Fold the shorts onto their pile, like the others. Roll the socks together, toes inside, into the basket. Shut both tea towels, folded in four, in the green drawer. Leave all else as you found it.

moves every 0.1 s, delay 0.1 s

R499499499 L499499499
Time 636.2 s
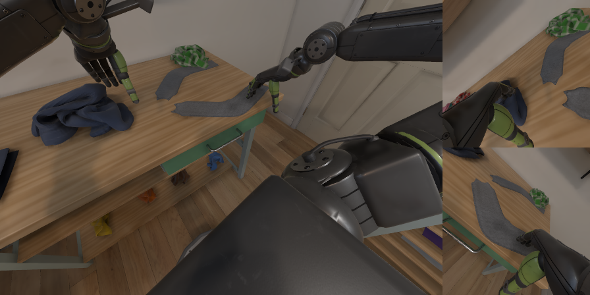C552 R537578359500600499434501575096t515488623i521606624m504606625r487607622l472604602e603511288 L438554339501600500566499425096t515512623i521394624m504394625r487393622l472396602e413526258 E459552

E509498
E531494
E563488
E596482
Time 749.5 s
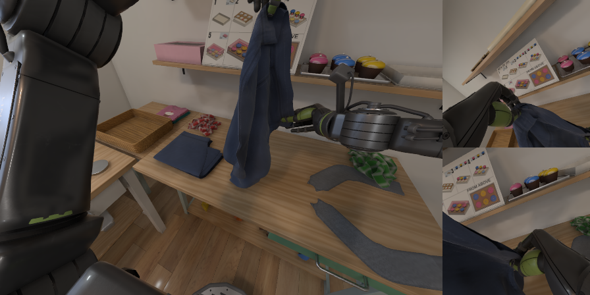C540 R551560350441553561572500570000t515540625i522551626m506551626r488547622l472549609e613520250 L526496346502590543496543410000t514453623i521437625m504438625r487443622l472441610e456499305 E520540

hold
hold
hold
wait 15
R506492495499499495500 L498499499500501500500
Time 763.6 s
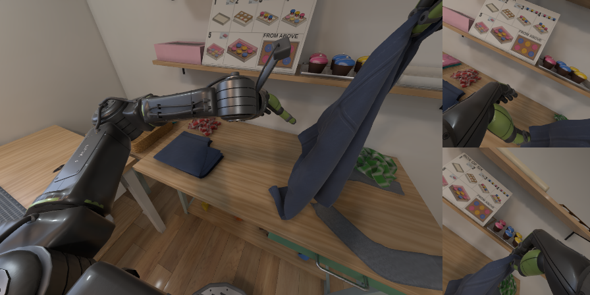C540 R581502327514591540532458585000t515540625i522551626m505551626r488547622l472549609e601494222 L542550345583553517521500402078t515500625i521407625m504407625r487406622l472405607e436548328 E520540

L477502495e477501495
L478502495e478503495
L478502494e479504494
L478502495e479504493
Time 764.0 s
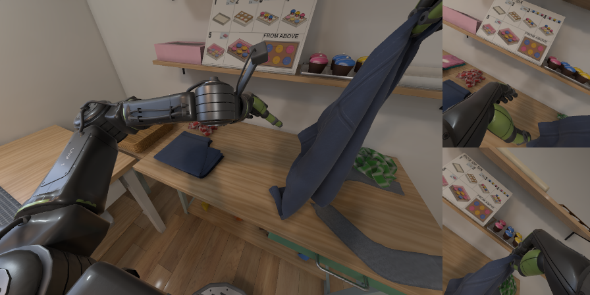C540 R581503327515591540532458585000t515540625i522551626m505551626r488547622l472549609e602494222 L533552343583553518521500402078t515500625i521407625m504407625r487406622l472405607e426549325 E520540

L480502495e479504493
L487500496e487501495
hold
hold
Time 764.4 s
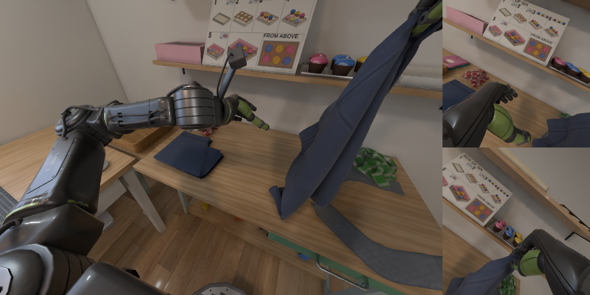C540 R581502327515591540532458585000t515540625i522551626m505551626r488547622l472549609e602494222 L526553342583553518521500402078t515500625i521407625m504407625r487406622l472405607e421549323 E520540

hold
hold
hold
L500498498
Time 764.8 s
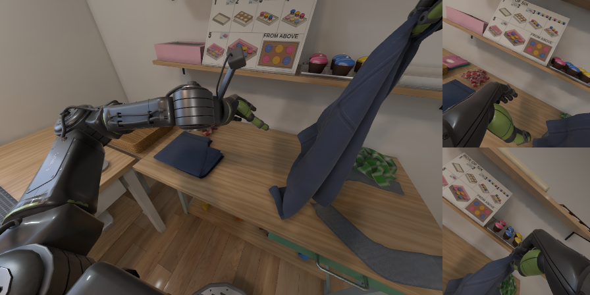C540 R581502327514591540532458585000t515540625i522551626m505551626r488547622l472549609e602494222 L526553342583553517521500402078t515500625i521407625m504407625r487406622l472405607e421549323 E520540

hold
hold
L500499499
hold
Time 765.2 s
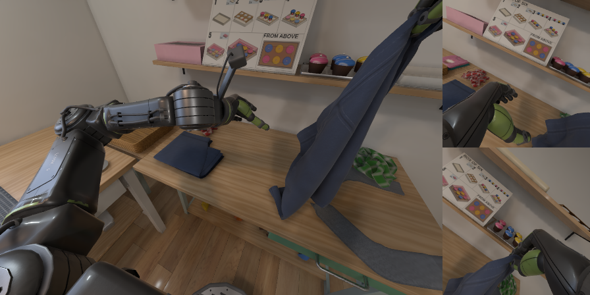C540 R581502327515591540532458585000t515540625i522551626m505551626r488547622l472549609e602494222 L526552342583553517521500402078t515500625i521407625m504407625r487406622l472405607e421549323 E520540

hold
E489500
E464500
E433500
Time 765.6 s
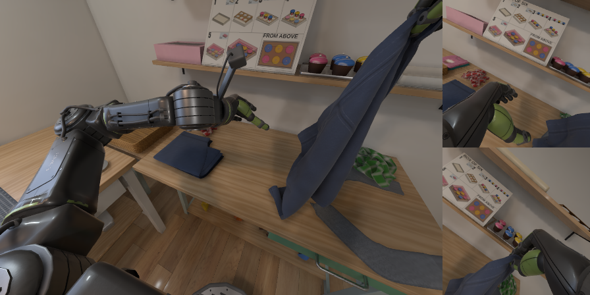C540 R579502329514591540530458586000t515540625i522551626m505551626r488547622l472549609e602494225 L524552342582553519523500403078t515500625i521407625m504407625r487406622l472405607e419549322 E519540

E411500
E409500
E429500
hold
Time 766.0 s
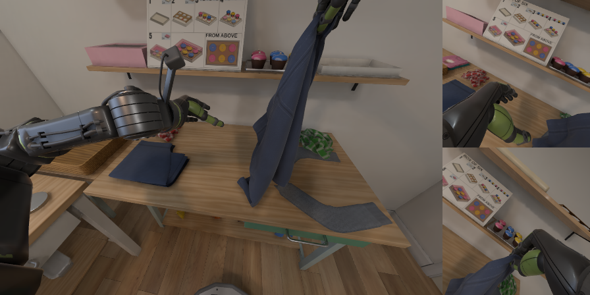C540 R545502348501591542503458591000t515540625i522551626m505551626r488547622l472549609e598494255 L488552344573553543551500414078t515500625i521407625m504407625r487406622l472405607e394549292 E501540

hold
hold
hold
hold
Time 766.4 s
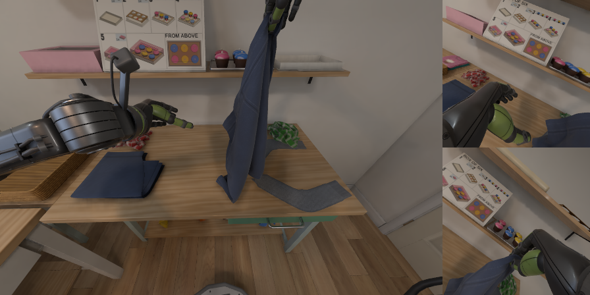C540 R527502353495591542490458590000t515540625i522551626m505551626r488547622l472549609e593494269 L472552341566553553563500422078t515500625i521407625m504407625r487406622l472405607e386549277 E493540

hold
hold
hold
hold
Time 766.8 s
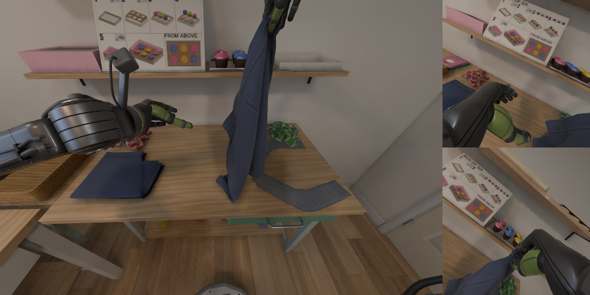C540 R527502353495591542490458590000t515540625i522551626m505551626r488547622l472549609e593494269 L472552341566553553563500422078t515500625i521407625m504407625r487406622l472405607e386549276 E493540

hold
hold
hold
hold
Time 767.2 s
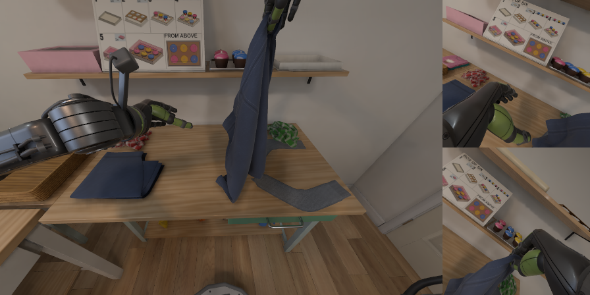C540 R527502353495591542490458590000t515540625i522551626m505551626r488547622l472549609e593494269 L472552341566553553563500422078t515500625i521407625m504407625r487406622l472405607e386549276 E493540

hold
hold
hold
hold
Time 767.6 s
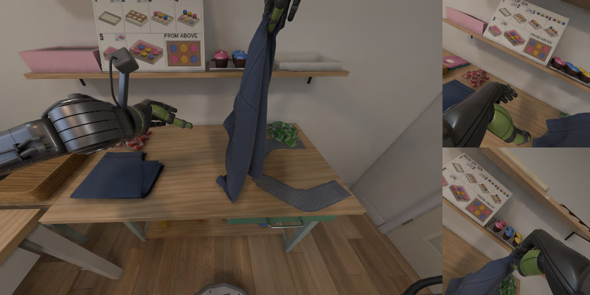C540 R527502353495591542490458590000t515540625i522551626m505551626r488547622l472549609e593494269 L472552341566553553563500422078t515500625i521407625m504407625r487406622l472405607e386549276 E493540

hold
hold
hold
hold
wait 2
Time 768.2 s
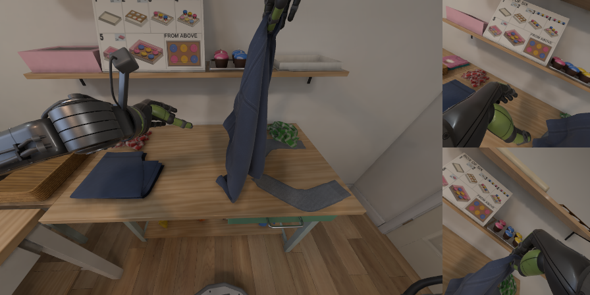C540 R527502353495591542490458590000t515540625i522551626m505551626r488547622l472549609e593494269 L472552341566553553563500422078t515500625i521407625m504407625r487406622l472405607e386549276 E493540

hold
hold
hold
hold
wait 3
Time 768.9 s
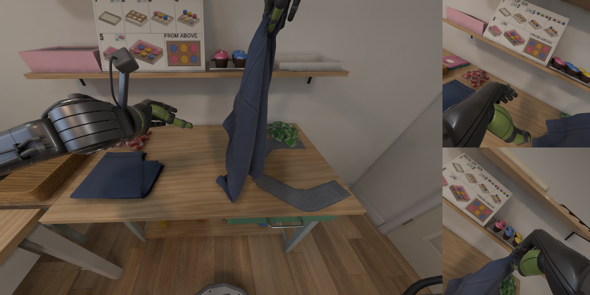C540 R527502353495591542490458590000t515540625i522551626m505551626r488547622l472549609e593494269 L472552341566553553563500422078t515500625i521407625m504407625r487406622l472405607e386549276 E493540

hold
hold
hold
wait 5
R499497499501495500500 L498499499500503499500
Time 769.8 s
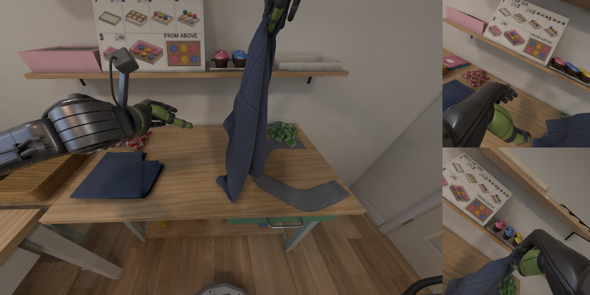C540 R527502353495591542490458590000t515540625i522551626m505551626r488547622l472549609e593494269 L472552341566553553563500422078t515500625i521407625m504407625r487406622l472405607e386549276 E493540

R497495499501490500500 L496499500501507498500
R496495499501489501500 L495499500501508498500
R496494499501489501500 L495500500501508498500
R496494498501489501500 L495499500500508498500
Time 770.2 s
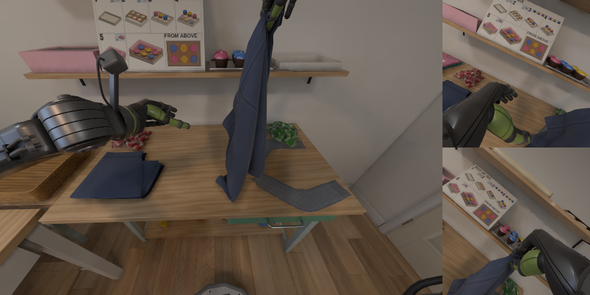C540 R525501353489590542478456587000t515540625i522551626m505551626r488547622l472549609e595496270 L470552341572551547555499417078t515500625i521407625m504407625r487406622l472405607e383551273 E493540

R497494498501489501500 L495499500500508498500
R497494499500488501500 L496499499501508498500
R497494499500488501500 L496499499501508498500
R497495499501489501500 L495500500501508498500
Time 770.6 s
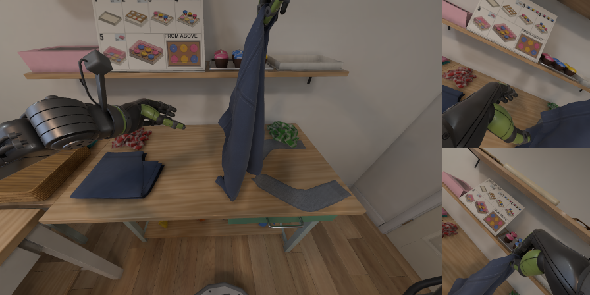C540 R523499353481590540464456582000t515540625i522551626m505551626r488547622l472549609e598499273 L469552341579549538545498411078t515500625i521407625m504407625r487406622l472405607e379554267 E493540

R496495499501489501500 L495499500501508498500
R496495499501489500500 L496499499501509498500
R497494499501489500500 L496499500501508498500
R496494499501488501500 L496500500500508498500
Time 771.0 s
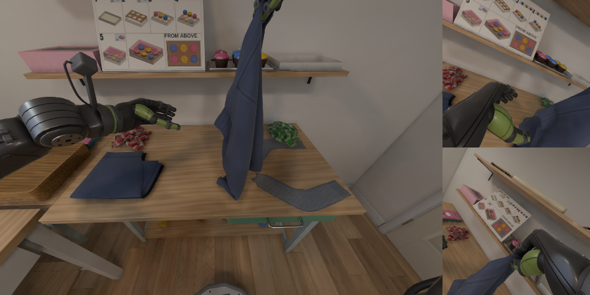C540 R521497353474589538451454574000t515540625i522551626m505551626r488547622l472549609e599502276 L467553341584546529533498406078t515500625i521407625m504407625r487406622l472405607e376556262 E493540

R496495499501488501500 L495499500500508498500
R497495499501489501500 L496499500501508499500
R497495499501489501500e499504505 L496499500501508499500e498499495
R497495499500489501500e496508514 L496500500501508498500
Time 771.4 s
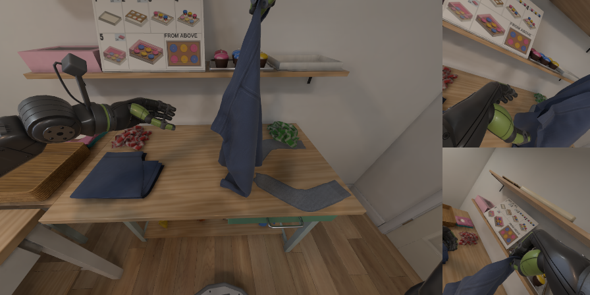C540 R519496353466588534440452564000t515540625i522551626m505551626r488547622l472549609e599505280 L465553341588544519521498402078t515500625i521407625m504407625r487406622l472405607e375557260 E493540

R496494499501489500500 L496499499501508498500
R496495500501489500500 L496500500500508498500
R496495499501489501500 L496499500501508498500
R496495499500489501500 L496499500501508498500
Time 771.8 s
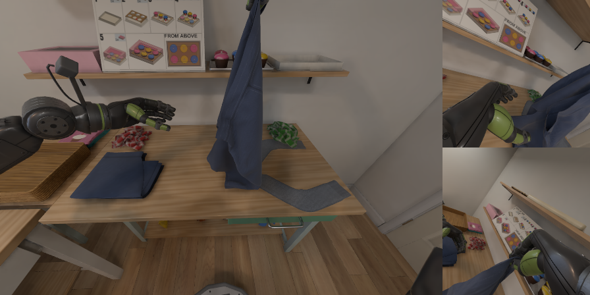C540 R517494353461587529430451553000t515540625i522551626m505551626r488547622l472549609e597508285 L463553341591541508510499400078t515500625i521407625m504407625r487406622l472405607e374558258 E493540

R496495499500489500500 L497499500501508498500
R496495499501488500500 L497499500501508498500
R496495499501489501500 L497499499501508499500
R498496499500494501500 L498499499500505499500
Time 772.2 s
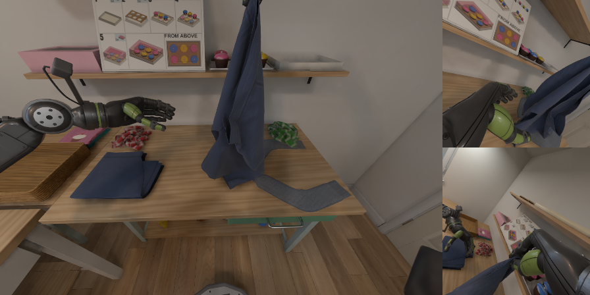C540 R515492354455587522422450538000t515540625i522551626m505551626r488547622l472549609e593510291 L461553341593538496496500400078t515500625i521407625m504407625r487406622l472405607e375562260 E493540

R500498499500498500500
hold
R501498497
hold
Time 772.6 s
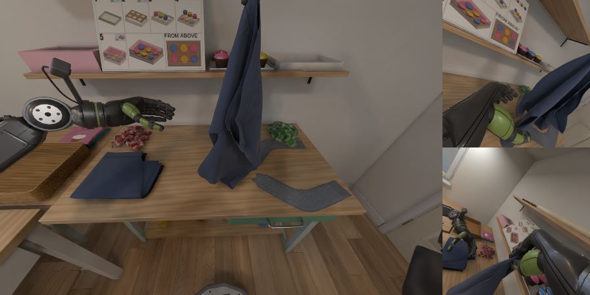C540 R515492354455587521421450537000t515540625i522551626m505551626r488547622l472549609e592510291 L461553341593537495495500400078t515500625i521407625m504407625r487406622l472405607e375562260 E493540

L500499499
R502498499
hold
hold
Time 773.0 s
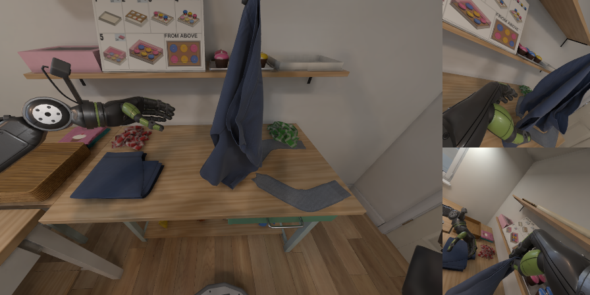C540 R515492354455587521422450537000t515540625i522551626m505551626r488547622l472549609e592510291 L461553341593537495495500400078t515500625i521407625m504407625r487406622l472405607e375562260 E493540

hold
hold
hold
hold
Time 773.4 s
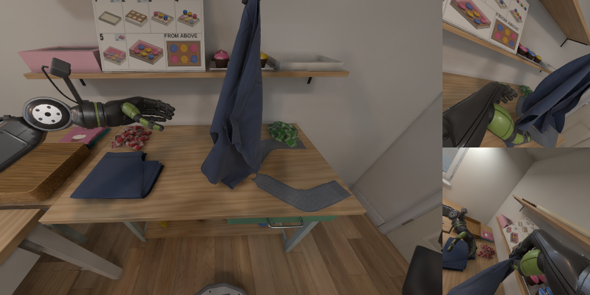C540 R515492354455587521422450537000t515540625i522551626m505551626r488547622l472549609e592510291 L461553341593537495495500400078t515500625i521407625m504407625r487406622l472405607e375562260 E493540

hold
hold
hold
hold
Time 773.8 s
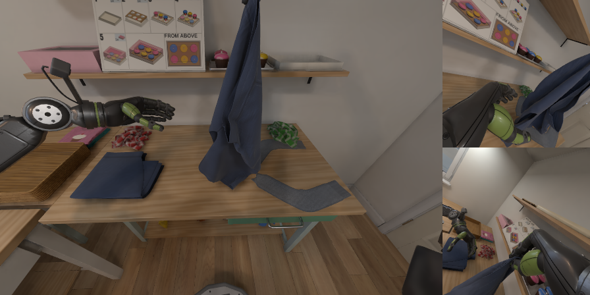C540 R515492354455587521422450537000t515540625i522551626m505551626r488547622l472549609e592510291 L461553341593537495495500400078t515500625i521407625m504407625r487406622l472405607e375562260 E493540

hold
hold
hold
hold
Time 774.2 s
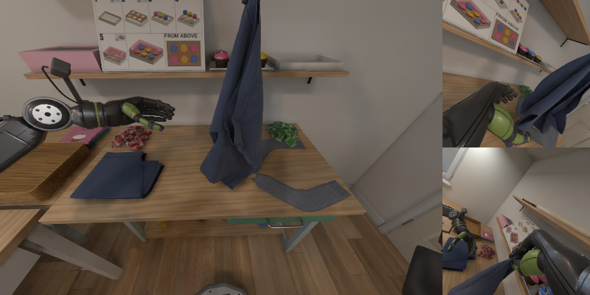C540 R515492354455587521422450537000t515540625i522551626m505551626r488547622l472549609e592510291 L461553341593537495495500400078t515500625i521407625m504407625r487406622l472405607e375562260 E493540

hold
hold
hold
hold
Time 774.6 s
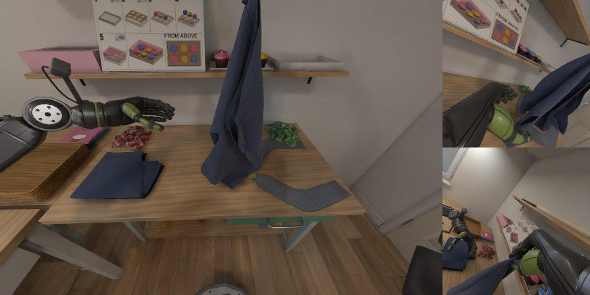C540 R515492354455587521422450537000t515540625i522551626m505551626r488547622l472549609e592510291 L461553341593537495495500400078t515500625i521407625m504407625r487406622l472405607e375562260 E493540

hold
hold
hold
hold
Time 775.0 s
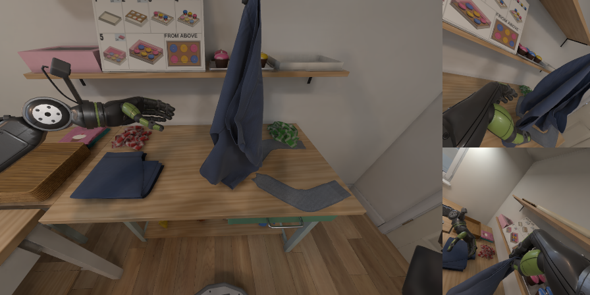C540 R515492354455587521422450537000t515540625i522551626m505551626r488547622l472549609e592510291 L461553341593537495495500400078t515500625i521407625m504407625r487406622l472405607e375562260 E493540

hold
hold
hold
hold
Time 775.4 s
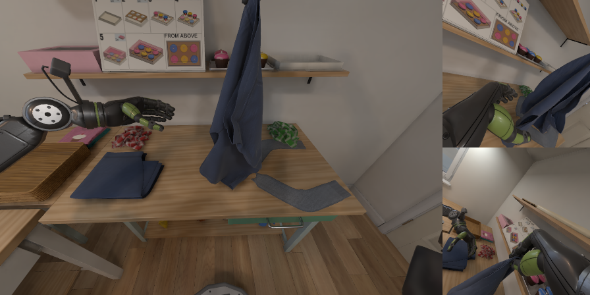C540 R515492354455587521422450537000t515540625i522551626m505551626r488547622l472549609e592510291 L461553341593537495495500400078t515500625i521407625m504407625r487406622l472405607e375562260 E493540

hold
hold
hold
hold
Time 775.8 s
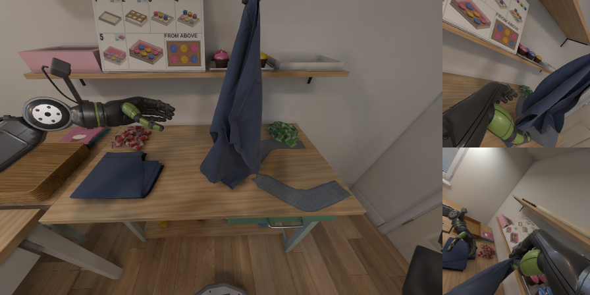C540 R515492354455587521422450537000t515540625i522551626m505551626r488547622l472549609e592510291 L461553341593537495495500400078t515500625i521407625m504407625r487406622l472405607e375562260 E493540

hold
hold
R502498499500503500500 L503498497500497501500
R503498499500507500500 L505497495500494502500
R503498499501508500500 L505497493500493502500
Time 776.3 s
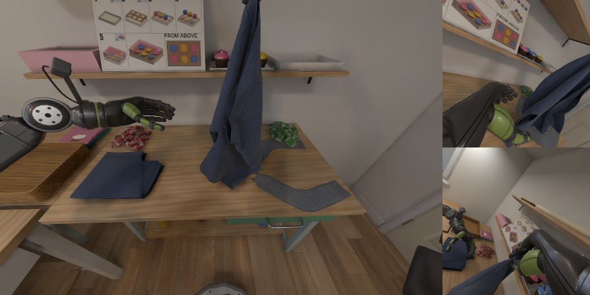C540 R515492354455587522423450539000t515540625i522551626m505551626r488547622l472549609e592510290 L462553341592538497497499400078t515500625i521407625m504407625r487406622l472405607e375561259 E493540

R503498499501508500500 L505497493500494502500e497489495
R503499500500509500500 L506497494500494502500
R503499501500509500500 L506497495500493502500
R503499501500509500500 L505497495500493501500
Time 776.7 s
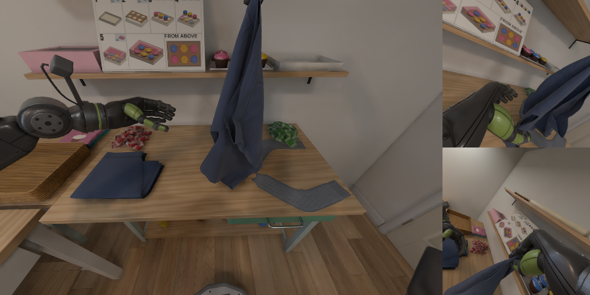C540 R516492355459587528428450549000t515540625i522551626m505551626r488547622l472549609e595509288 L464552339591541506507499400078t515500625i521407625m504407625r487406622l472405607e373557257 E493540

R503498500500508500500 L505497494500493501500
R502498500500508500500 L505497493499493502500
R502498500500509500500 L506497494499494502500
R503498500501509500500 L506497494500494502500
